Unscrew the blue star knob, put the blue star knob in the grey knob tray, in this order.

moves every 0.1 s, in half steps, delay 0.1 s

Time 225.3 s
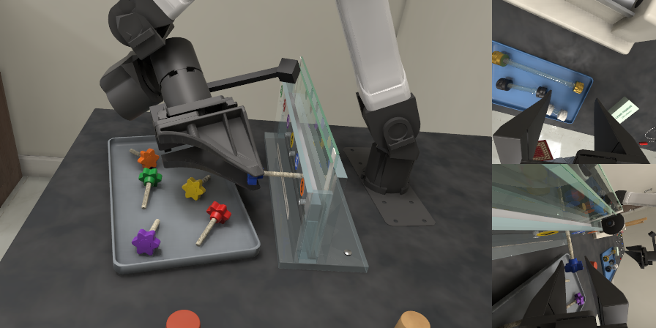C532 R511573354537548421494416446050 L494567229501600501512501401075

R507510508589494497500
R501504515609492504500
R492500515618490508500
R490498515616490508492
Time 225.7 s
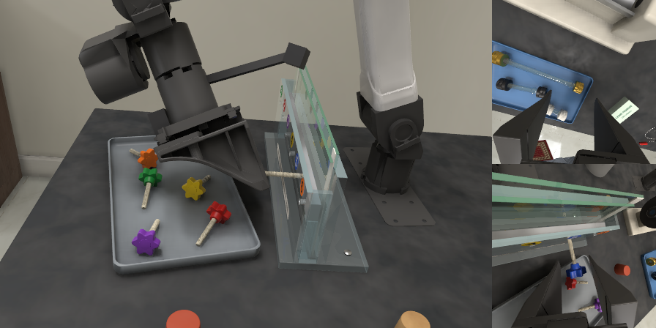C532 R513575356543584468496466406050 L494567229501600501512501401075

R493494508581494506500
R498498505538496502475
R501500497486500499500
R501500490446504497500
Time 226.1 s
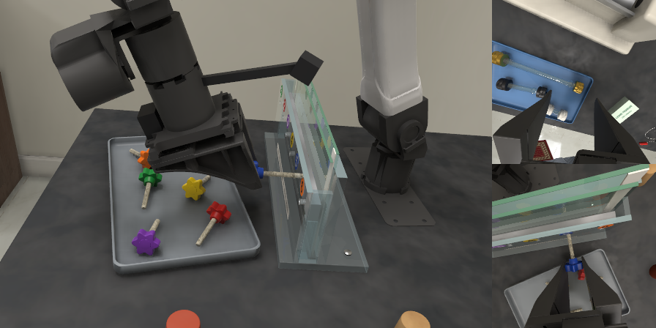C532 R512575358541591496499496400026 L494567229501600501512501401075

R497498486409506497500
R493498483388508499500
R489498481379512500500
R487498480383512498500
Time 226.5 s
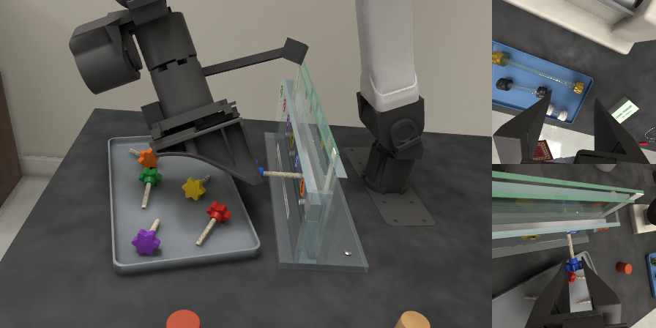C532 R511573356540571442497438422026 L494567229501600501512501401075

R488500482415512498500
R488504486453512498500
hold
R492508489491508496500
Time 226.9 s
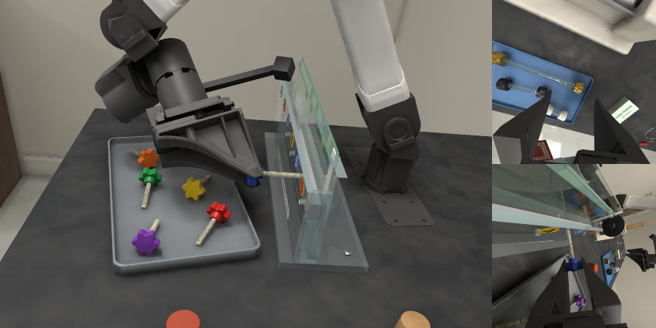C532 R510572355539545420496414450026 L494567229501600501512501401075

hold
hold
R502508492525504496524
R510508497557502496500
R512508505592496502500
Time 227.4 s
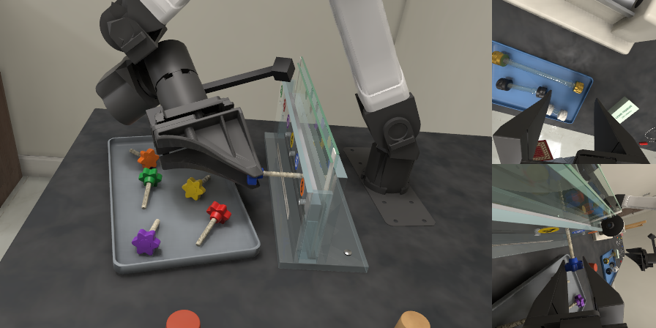C532 R511574355540551424493419442050 L494567229501600501512501401075

R503502510609494507500
R498502513617492507500
R491500512613492507492
R493496508583494505500
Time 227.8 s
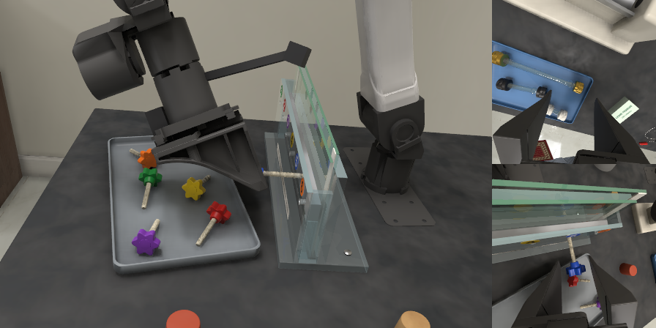C532 R513575357542587475497474403050 L494567229501600501512501401075

R497498504540496503470
R502500499486500499500
R500498491444504498500
R495496487408506498500
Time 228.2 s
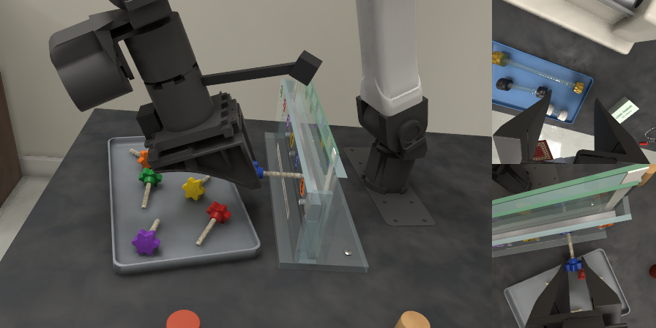C532 R512575357541591492499492400026 L494567229501600501512501401075

R490496485388508499500
R484494484379510500490
R481494485385512499500
R482498487415512498500
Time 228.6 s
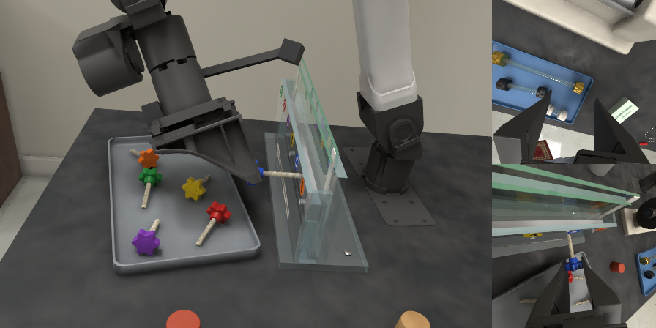C532 R511573356541564435496430428026 L494567229501600501512501401075

R483502489454512500500
R485504492481512499500
hold
hold
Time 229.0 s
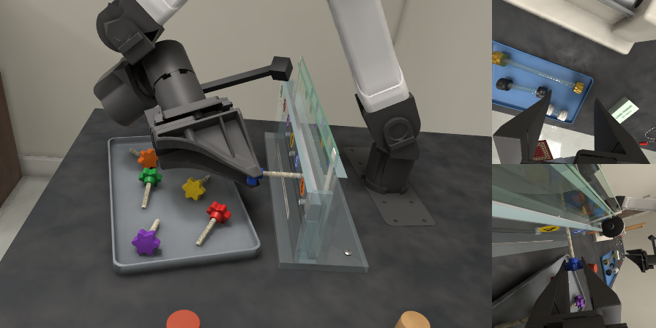C532 R510572355540545420496414450026 L494567229501600501512501401075

R502506495526506497524
R512506498558504498500
R514506504591500503500
R507502508609494507500
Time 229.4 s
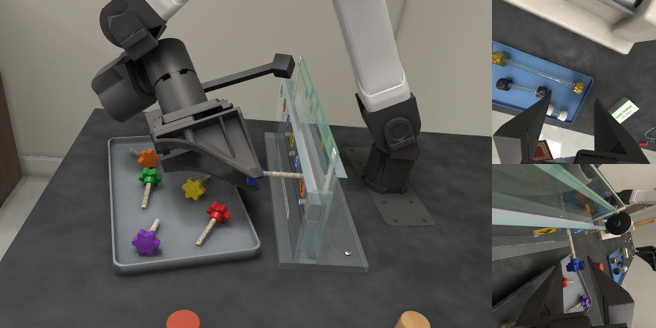C532 R512574355541561432493427432050 L494567229501600501512501401075

R500504509619492506500
R492504511613492507492
R493500508583494505500
R496498505538498502476
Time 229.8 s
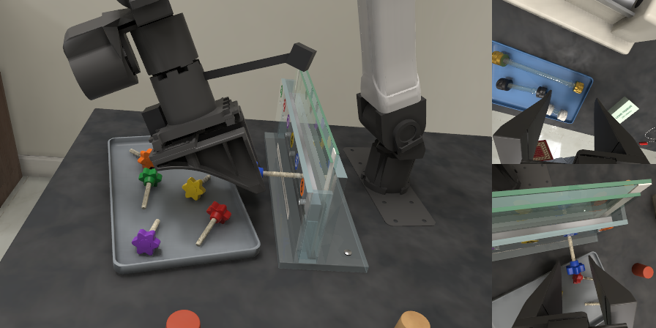C532 R512575357541591491498491400042 L494567229501600501512501401075

R501500497486500499500
R498498492444504498500
R494496489409506497500
R488494486388508499500
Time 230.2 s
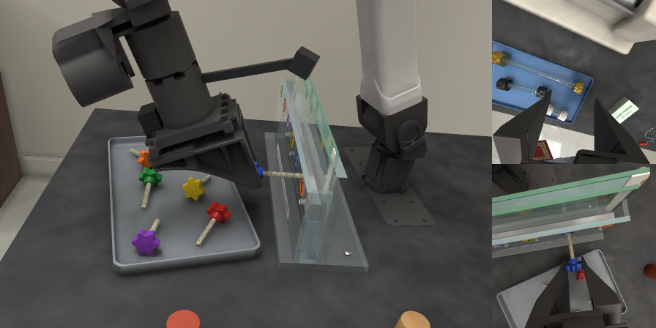C532 R512574357541589480498479402026 L494567229501600501512501401075

R483492486379512500500
R479492486384514500500
R482496492416512500500
R493498495456508499500
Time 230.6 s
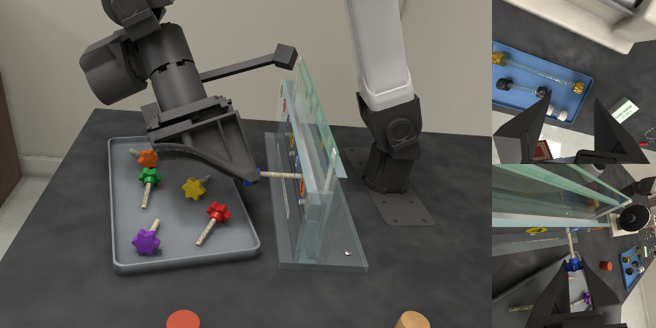C532 R509573355539552424495419442026 L494567229501600501512501401075

R497496499483504498500
hold
hold
R499500498
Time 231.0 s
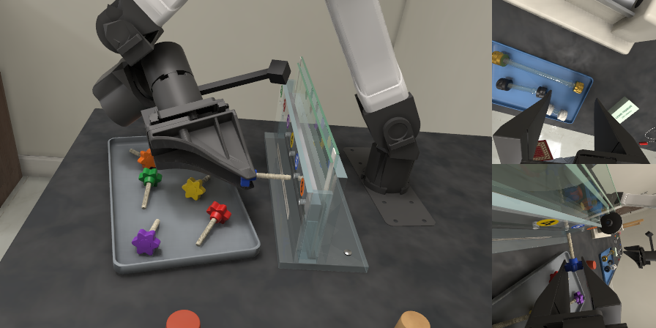C532 R509573355537544418495413451026 L494567229501600501512501401075

R497500499499502498500
R490502503505494509500
R481506508511484521500
R471508522524472535500
R465508533532462542500
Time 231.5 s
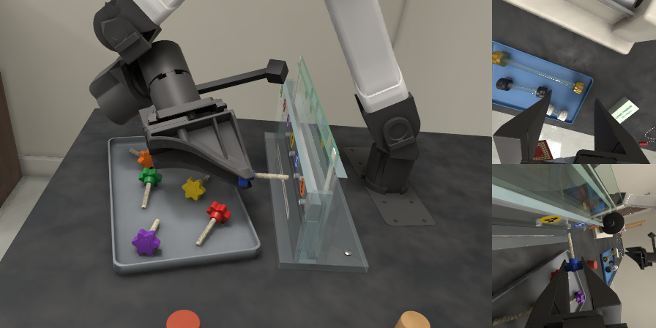C532 R507574356539549422502415447026 L494567229501600501512501401075

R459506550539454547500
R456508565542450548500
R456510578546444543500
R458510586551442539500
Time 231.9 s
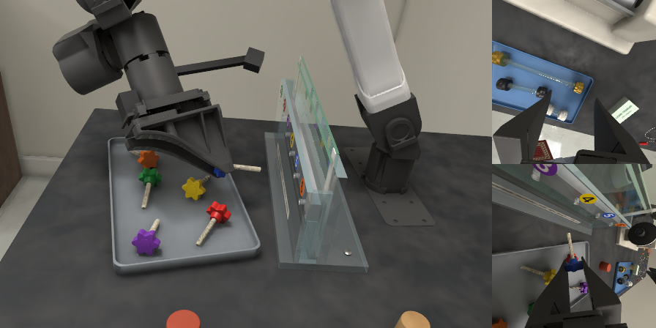C532 R501577366541576450540436435026 L494567229501600501512501401075

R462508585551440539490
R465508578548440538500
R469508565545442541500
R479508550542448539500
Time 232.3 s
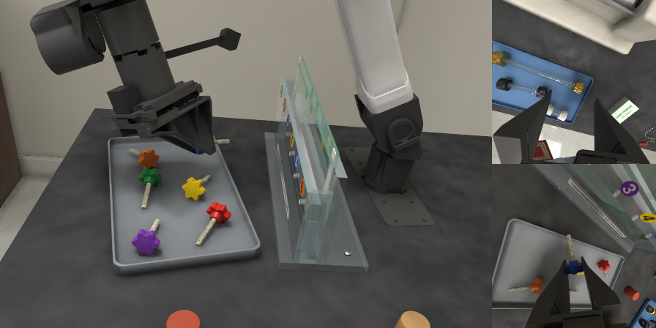C532 R494580381533594493575469441026 L494567229501600501512501401075

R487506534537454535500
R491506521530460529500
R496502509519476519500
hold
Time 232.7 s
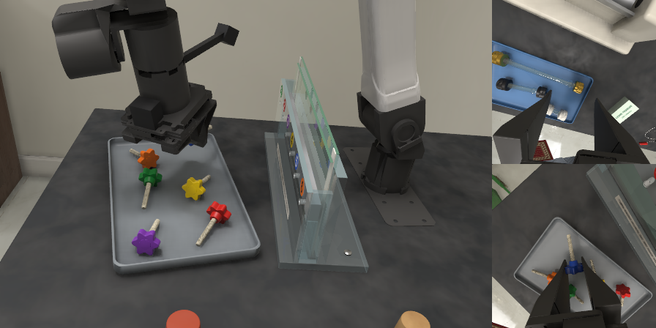C532 R492582387512597520592497461026 L494567229501600501512501401075

hold
hold
R500514504
R500532509
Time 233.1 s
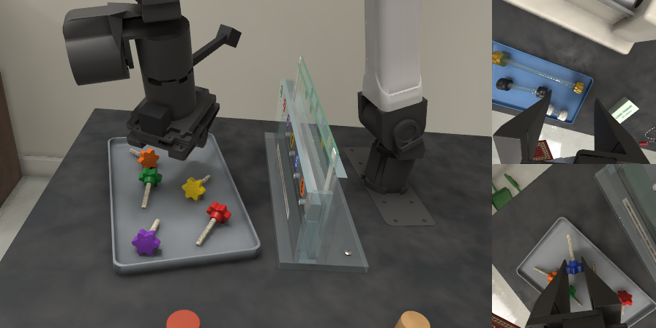C532 R492582387510597522593499462026 L494567229501600501512501401075

R500544509501496502500
R500548512
R500544513
R502536512
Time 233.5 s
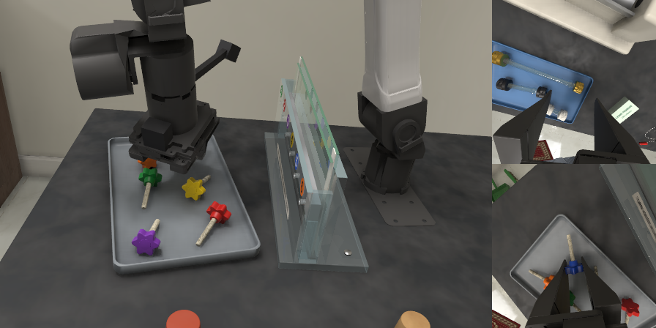C532 R491589388507597522593501464026 L494567229501600501512501401075

R502524508
hold
hold
R505512509503500496514
R505504509503500496518
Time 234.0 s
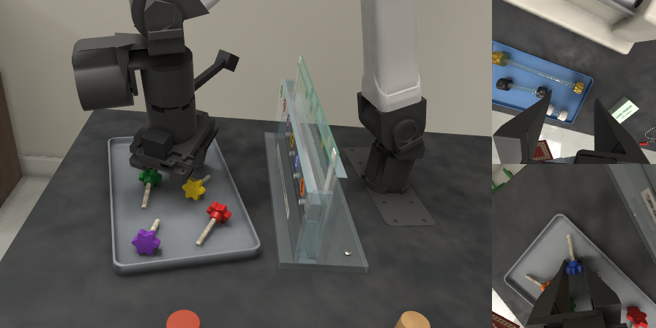C532 R491591389507597522593501463026 L494567229501600501512501401075

R504484507499500498500
R504462503494500501500
R497426499485500506500
R489398497479500511500
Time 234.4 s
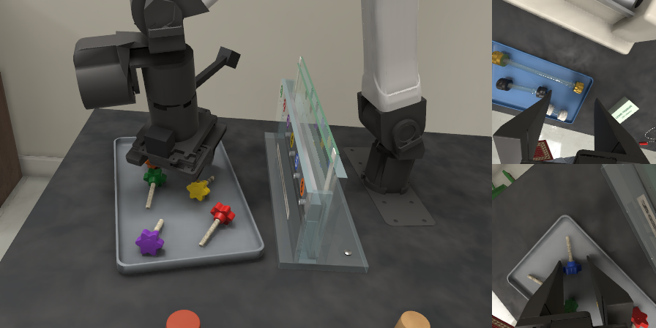C532 R493588390510597521593498463044 L494567229501600501512501401075

R486390496475500513500
R494402497477500512500
R499436498484500509500
R502468499
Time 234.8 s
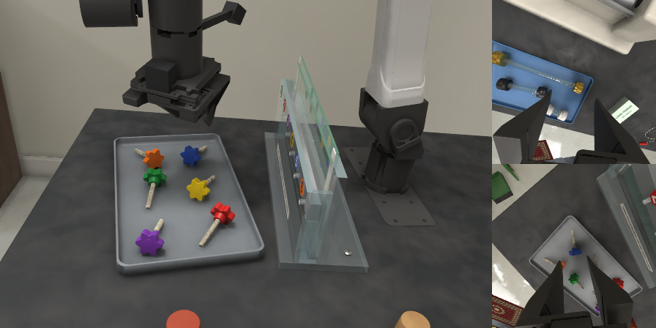C532 R491570389503600507593500463044 L494567229501600501512501401075

hold
hold
hold
hold
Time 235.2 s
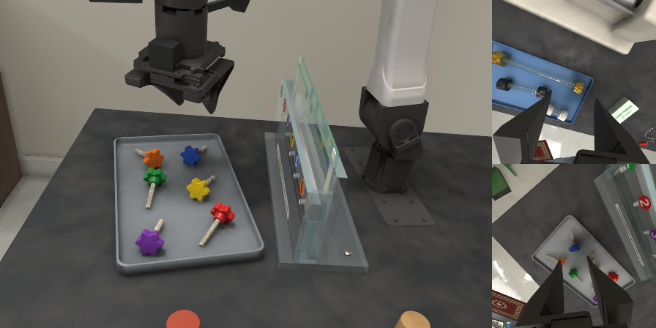C532 R492569389503600506593500463044 L494567229501600501512501401075

hold
hold
hold
hold
